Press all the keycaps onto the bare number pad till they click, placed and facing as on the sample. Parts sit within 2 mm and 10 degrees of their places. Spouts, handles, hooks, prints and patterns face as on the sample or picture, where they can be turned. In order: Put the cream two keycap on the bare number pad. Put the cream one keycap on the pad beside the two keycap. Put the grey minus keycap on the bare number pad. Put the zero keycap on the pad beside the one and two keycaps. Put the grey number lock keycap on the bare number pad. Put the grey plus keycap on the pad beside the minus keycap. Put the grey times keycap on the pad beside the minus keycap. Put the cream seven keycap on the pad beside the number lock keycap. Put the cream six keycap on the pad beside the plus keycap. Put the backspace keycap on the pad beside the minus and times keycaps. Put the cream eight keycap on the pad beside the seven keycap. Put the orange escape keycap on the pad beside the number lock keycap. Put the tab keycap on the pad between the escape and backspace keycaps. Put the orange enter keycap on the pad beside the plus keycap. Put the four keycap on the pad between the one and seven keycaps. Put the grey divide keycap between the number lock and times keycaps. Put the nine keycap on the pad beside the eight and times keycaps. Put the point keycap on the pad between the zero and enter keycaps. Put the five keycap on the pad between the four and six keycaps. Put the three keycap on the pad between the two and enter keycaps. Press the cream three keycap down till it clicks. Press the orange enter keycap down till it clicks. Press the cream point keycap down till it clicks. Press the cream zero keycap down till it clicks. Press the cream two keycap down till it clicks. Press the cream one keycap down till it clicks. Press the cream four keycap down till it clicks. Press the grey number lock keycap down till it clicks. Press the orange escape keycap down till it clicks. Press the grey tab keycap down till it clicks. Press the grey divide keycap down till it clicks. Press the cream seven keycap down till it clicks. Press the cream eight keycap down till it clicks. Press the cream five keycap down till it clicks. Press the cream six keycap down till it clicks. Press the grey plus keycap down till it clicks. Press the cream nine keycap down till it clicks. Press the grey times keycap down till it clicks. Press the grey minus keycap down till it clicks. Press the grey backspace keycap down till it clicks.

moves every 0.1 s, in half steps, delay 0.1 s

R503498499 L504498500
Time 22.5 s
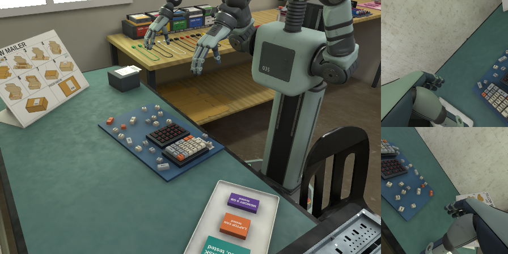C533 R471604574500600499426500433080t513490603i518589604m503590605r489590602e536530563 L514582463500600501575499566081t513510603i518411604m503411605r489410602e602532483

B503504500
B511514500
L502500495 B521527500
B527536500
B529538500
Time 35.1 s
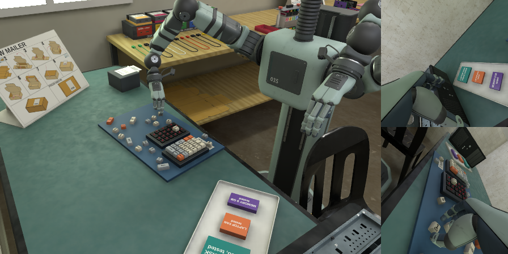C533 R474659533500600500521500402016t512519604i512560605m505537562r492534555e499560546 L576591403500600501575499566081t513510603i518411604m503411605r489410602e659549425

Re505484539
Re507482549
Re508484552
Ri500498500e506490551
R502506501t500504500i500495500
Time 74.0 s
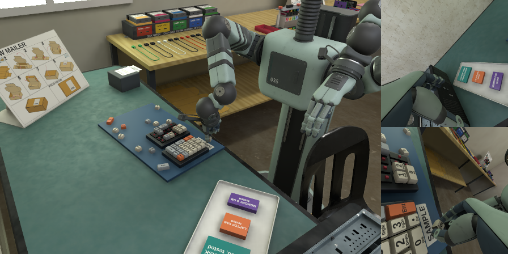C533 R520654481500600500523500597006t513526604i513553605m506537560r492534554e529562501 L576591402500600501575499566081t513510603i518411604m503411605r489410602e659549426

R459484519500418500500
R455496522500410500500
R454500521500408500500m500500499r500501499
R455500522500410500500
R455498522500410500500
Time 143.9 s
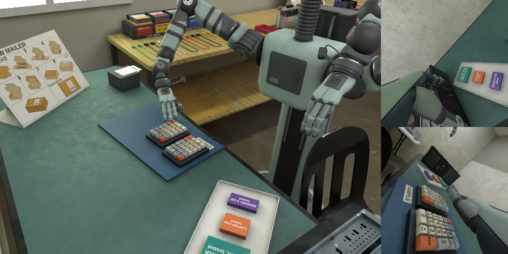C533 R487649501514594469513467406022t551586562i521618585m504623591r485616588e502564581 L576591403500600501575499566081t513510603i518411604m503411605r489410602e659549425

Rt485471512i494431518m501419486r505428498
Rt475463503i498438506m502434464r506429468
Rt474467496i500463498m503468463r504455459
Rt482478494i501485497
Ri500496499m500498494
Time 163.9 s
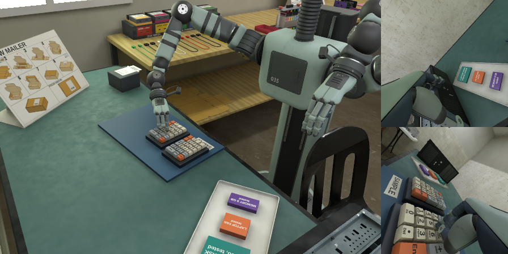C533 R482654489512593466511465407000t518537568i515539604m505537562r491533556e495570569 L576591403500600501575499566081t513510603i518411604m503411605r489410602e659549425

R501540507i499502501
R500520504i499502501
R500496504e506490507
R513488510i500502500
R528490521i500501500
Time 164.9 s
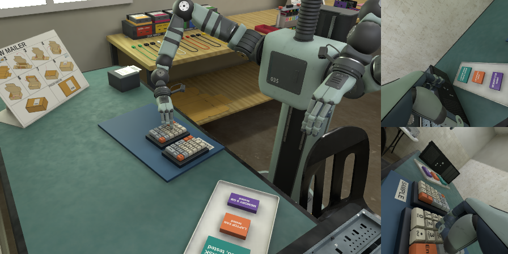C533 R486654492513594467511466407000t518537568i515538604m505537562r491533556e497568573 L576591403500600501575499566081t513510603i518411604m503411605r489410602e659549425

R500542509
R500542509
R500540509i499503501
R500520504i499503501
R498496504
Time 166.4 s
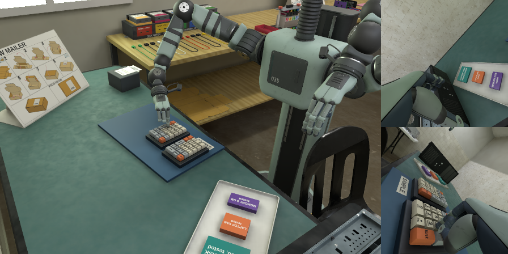C533 R483654496512593466512464407000t518537568i515539604m505537562r491533556e497570575 L577591403500600501575499566081t513510603i518411604m503411605r489410602e659549425

R500520504
R498496504
R484488506i500501500
R468490512
R476498514i499500500
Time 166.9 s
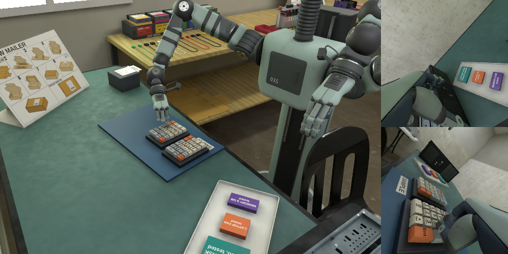C533 R480653497513594468511467406000t518537568i515540604m505537562r491533556e498568576 L575592402501600501575499566081t513510603i518411604m503411605r489410602e659549426

R492506508
R499516502
R502524501i500501500
R502534505
R501540507i500502501
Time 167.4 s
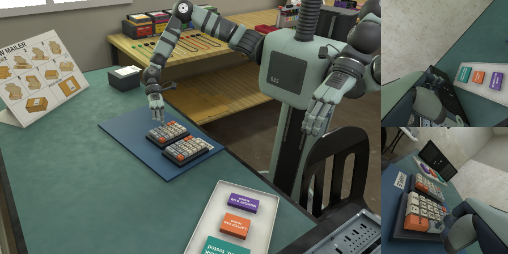C533 R477654498512594467511466407000t518537568i515538604m505537562r491533556e496570575 L576591403500600501575499566081t513510603i518411604m503411605r489410602e659549425

R501540507
hold
R502520505i499503501
R501496503
R503490499i499502501
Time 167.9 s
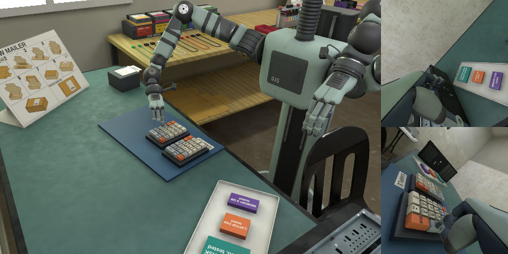C533 R477654499513594467511466407000t518537568i514540605m505537562r491533556e497570576 L576592403500600501575499566081t513510603i518411604m503411605r489410602e659549425

R503490499
Ri500499500
hold
hold
hold
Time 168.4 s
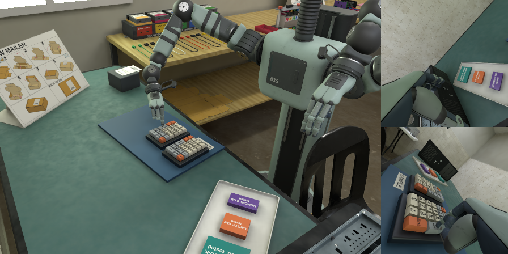C533 R477653499513594468511467406000t518537568i514540605m505537562r491533556e497568576 L576591403500600501575499566081t513510603i518411604m503411605r489410602e659549425

R507498479
R512498462
R510502472
R504508491e493514497
R501518503e493520501
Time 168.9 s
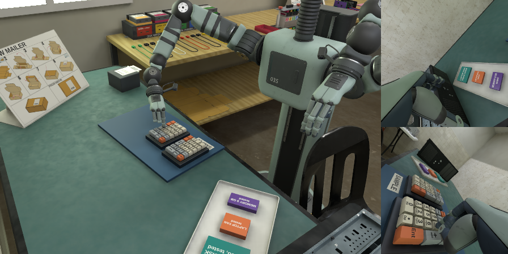C533 R479654493513594469511467406000t518537568i515539604m505537562r491533556e496569572 L576591402500600501575499566081t513510603i518411604m503411605r489410602e659549425

R499526506
R501534507
R501540507503500497500i500502501
R501542507
R500536509
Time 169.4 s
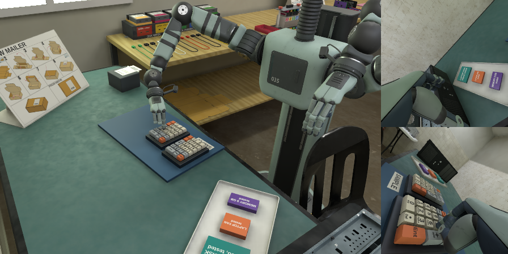C533 R479654493513593466512464407000t518537568i515539604m505537562r491533556e495572572 L576591403500600501575499566081t513510603i518411604m503411605r489410602e659549425

R499514506
R497492501
R487488485
R479490478
R487498485i500499500
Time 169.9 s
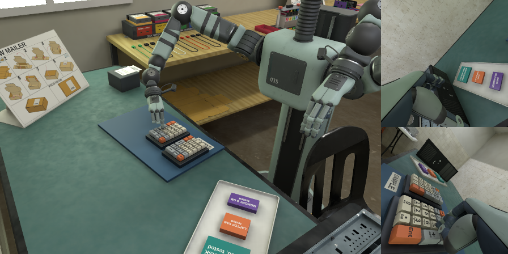C533 R476653491514594468511467406000t518537568i515542605m505537562r491533556e495571570 L575592402500600501575499566081t513510603i518411604m503411605r489410602e659549426

R497506497
R501516503
R501526503
R501534507
R500540509
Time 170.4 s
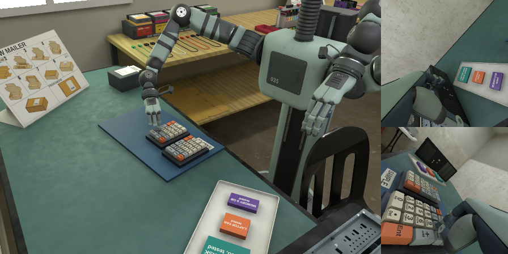C533 R475654489513593467512465407000t518537568i515540605m505537562r491533556e494573569 L576591403500600501575499566081t513510603i518411604m503411605r489410602e659549425

R501540507
R501534507i499501500
R496502500500500500500
R496502498500500500500i499502501
hold
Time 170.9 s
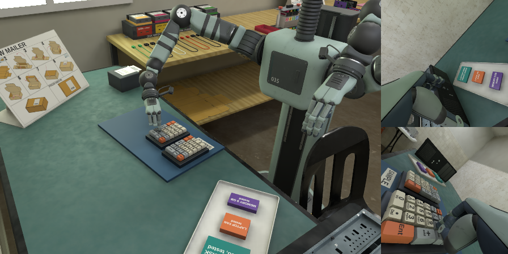C533 R474654489513593465512464408000t518537568i515539604m505537562r491533556e494573569 L576592402500600501575499566081t513510603i518411604m503411605r489410602e659549425

Ri499502501
Ri499503501
R501500503
R501494503
R498492510503502499500
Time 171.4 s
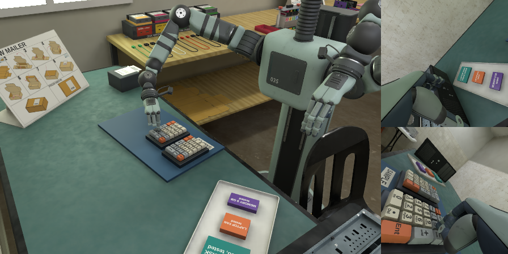C533 R474654489513593466512464407000t518537568i514540605m505537562r491533556e494573569 L576591403500600501575499566081t513510603i518411604m503411605r489410602e659549426

R488494527504502500500
R485498528504502500500i500499500
R493504516
R498514504502500501500
R502524501
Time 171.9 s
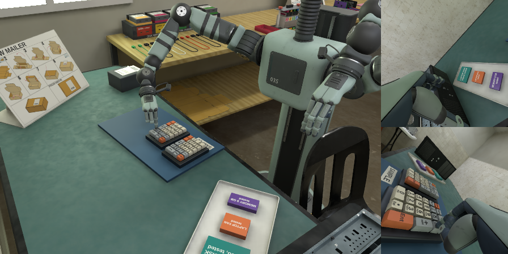C533 R472654494513594468510467406000t518537568i514540605m505537562r491533556e495572571 L576591403500600501575499566081t513510603i518411604m503411605r489410602e659549426

R502534505
R501542507
R500544509
R500544509
R501530507i500502501
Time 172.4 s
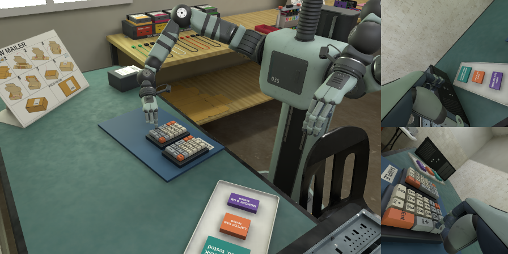C533 R472654493512593466511465407000t518537568i515539604m505537562r491533556e494574571 L577591403500600501575499566081t513510603i518411604m503411605r489410602e659549425

R500506504
R496494489
R491492470
R491496470
R498502486i499501500
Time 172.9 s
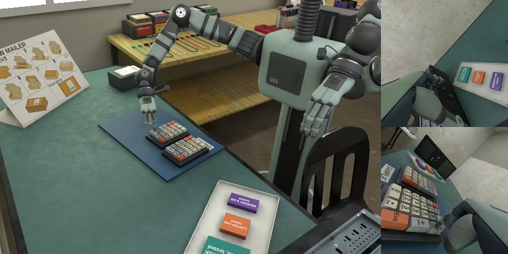C533 R470654490514594469510467406000t518537568i515537604m505537562r491533556e494573568 L575591402500600501575499566081t513510603i518411604m503411605r489410602e659549426

R497512497i499504501
R496524498i499504501
R496532500i499505502
R497538503i499507503
R496542505i498508503
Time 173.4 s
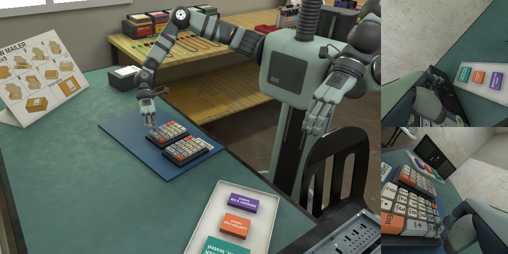C533 R470655489513594467511466407000t518536568i516533602m505537562r491533556e493575566 L577591403500600501575499566081t513510603i518411604m503411605r489410602e659549425

Ri498510504
R494504499500500500500i498511504
Ri498512504
Ri497513504
Ri497517506
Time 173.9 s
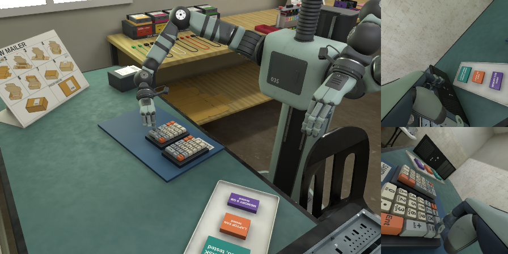C533 R470655488513593467511465407000t518537568i516532601m505537562r491533556e493574567 L576592403500600501575499566081t513510603i518411604m503411605r489410602e659549425

Ri497518506
Ri497518506
R496494498i497518505
R495476502i496519505
R494450515
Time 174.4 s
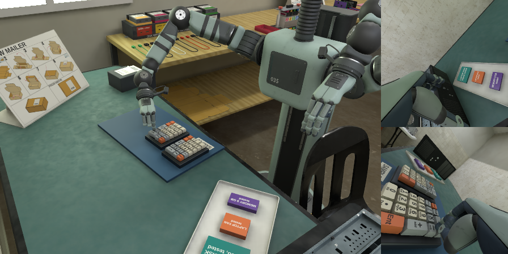C533 R470653489513594467511466407000t518537568i514541605m505537562r491533556e494573568 L576591403500600501575499566081t513510603i518411604m503411605r489410602e659549425

R494428534i500501500
R492422553i501493498
R489430565i501493498
R488450556501500498500i501497499
R490470537
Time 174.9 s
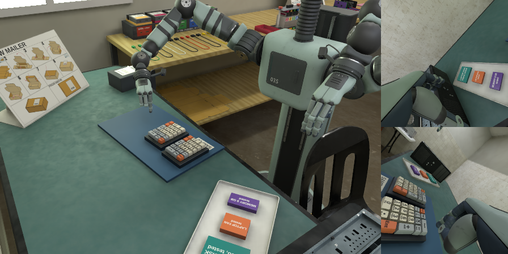C533 R466635501512593467511465407000t518537568i515539604m505537562r491533556e501564580 L576591403500600501575499566081t513510603i518411604m503411605r489410602e659549426

R496486520
Ri499501501
hold
hold
R502498501
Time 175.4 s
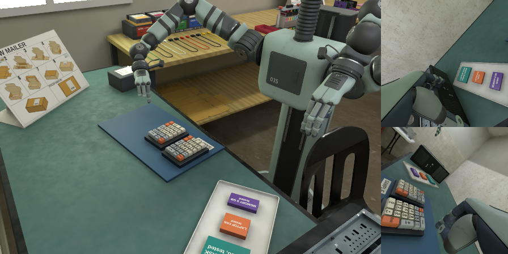C533 R465633504513594467511466407000t518537568i515539604m505537562r491533556e502563581 L576591403500600501575499566081t513510603i518411604m503411605r489410602e659549426

hold
R505510489
R508528473
R512554448
R515580426502502501500
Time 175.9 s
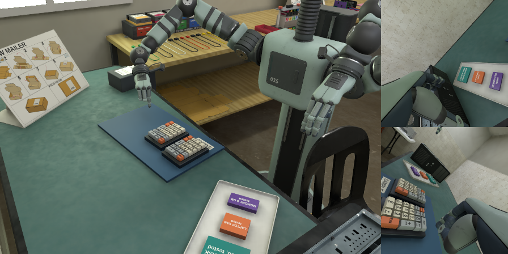C533 R466639498513594467511466407000t518537568i514540604m505537562r491533556e499566576 L576591403500600501575499566081t513510603i518411604m503411605r489410602e659549426

R515576430
R514552449
R509526474
R503508493
R502500501500500500500
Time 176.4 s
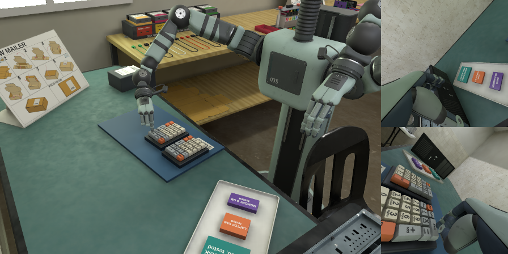C533 R469652486513594468510467406000t518537568i514540604m505537562r491533556e494572566 L576591403500600501575499566081t513510603i518411604m503411605r489410602e659549426

hold
hold
R501502503
R503506503
R503506503
R501504503
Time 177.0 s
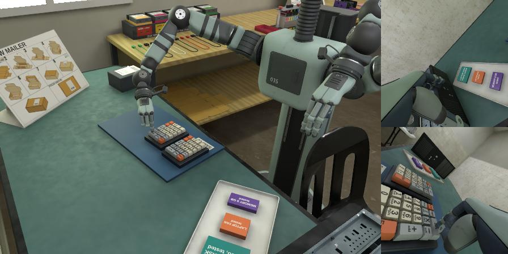C533 R469653487513594468510467406000t518537568i514540604m505537562r491533556e494573565 L576591403500600501575499566081t513510603i518411604m503411605r489410602e659549426

R501512503
R501522503i500499500
R502534505i500499500
R501542507
R501544507i500502501
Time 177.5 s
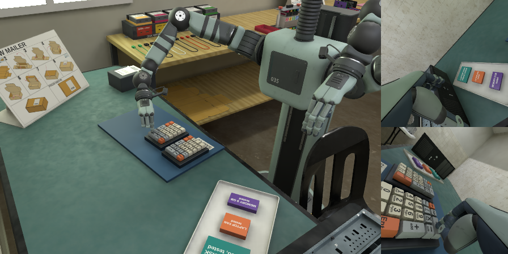C533 R469654486512593466511465407000t518537568i515538604m505537562r491533556e493575565 L576591403500600501575499566081t513510603i518411604m503411605r489410602e659549425

hold
R501524507
R503496503
R503486499i499502501
hold
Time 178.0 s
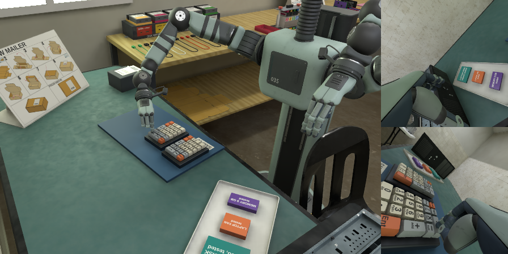C533 R469654487513594468510467406000t518537568i515540605m505537562r491533556e494573565 L575592402501600501575499566081t513510603i518411604m503411605r489410602e659550426

R505492504500500500500i499500500
Ri500499500
hold
hold
R501482503
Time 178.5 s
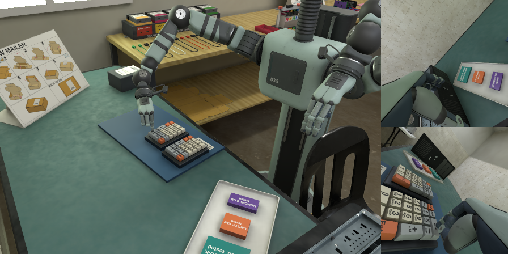C533 R469653487513594468510467406000t518537568i514541605m505537562r491533556e494573565 L576591403500600501575499566081t513510603i518411604m503411605r489410602e659549426

R500460509
R496438524
R491426540
R487428555
R486438562
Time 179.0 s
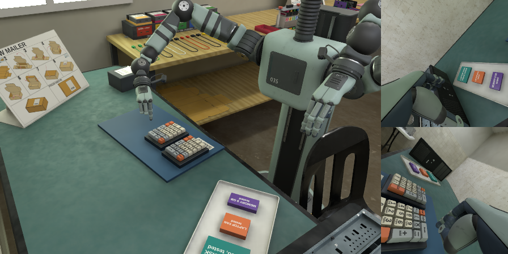C533 R467639493513594468510467406000t518537568i514541605m505537562r491533556e499564574 L576591403500600501575499566081t513510603i518411604m503411605r489410602e659549426

R489456550e519488541
R494474533
R497488516
R500496504
hold
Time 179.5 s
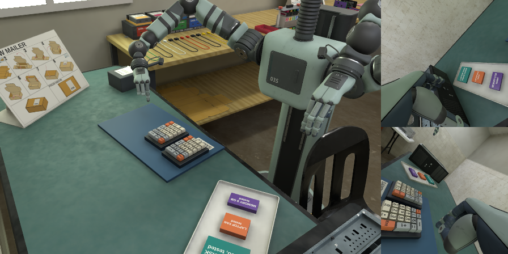C533 R464630503513594468510467406000t518537568i514541605m505537562r491533556e502562581 L576591403500600501575499566081t513510603i518411604m503411605r489410602e659549425

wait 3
Rt500500502i500502501m500500501
Rt499498515i499514503m500500510r500499504
Rt497484532i500531503m499512529r500501520
Rt496464534i502540500m498531539r498523542
Rt496456521i503536497m499549532r498546542
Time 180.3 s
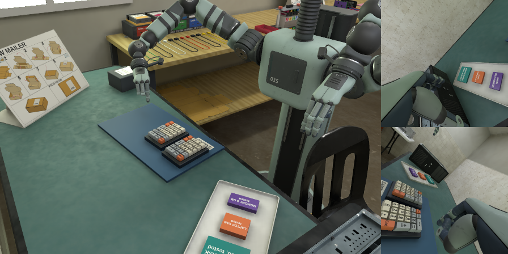C533 R465630503513594468510467406006t516531591i514559608m504540582r492532569e502562581 L576591403500600501575499566081t513510603i518411604m503411605r489410602e659549425

Rt498468506i502523496m500536515r497554524
Rt499483499i502512497m500522502r500538505
Rt500493498m500511499
Rr501506499
hold
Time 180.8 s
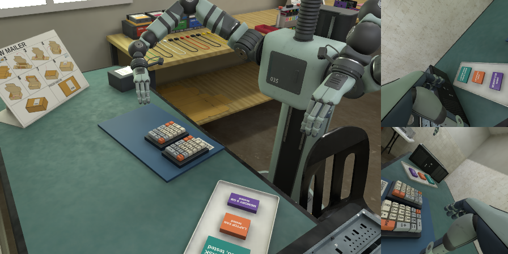C533 R465630503513594468510467406080t513491604i517588604m504587605r489588602e502562581 L576591403500600501575499566081t513510603i518411604m503411605r489410602e659549425

hold
hold
hold
hold
hold
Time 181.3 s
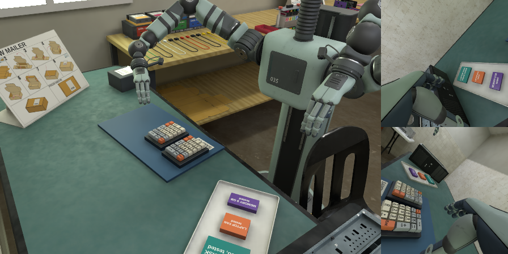C533 R465630503513594468510467406080t513490603i517589604m504589605r490590602e502562581 L576591403500600501575499566081t513510603i518411604m503411605r489410602e659549425

hold
hold
hold
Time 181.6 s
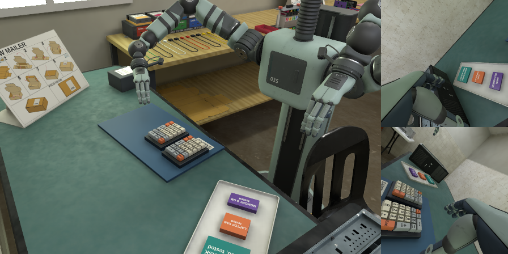C533 R465630503513594468510467406080t513490603i517589604m504589605r490590602e502562581 L576591403500600501575499566081t513510603i518411604m503411605r489410602e659549425

hold
hold
hold
hold
hold
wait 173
done
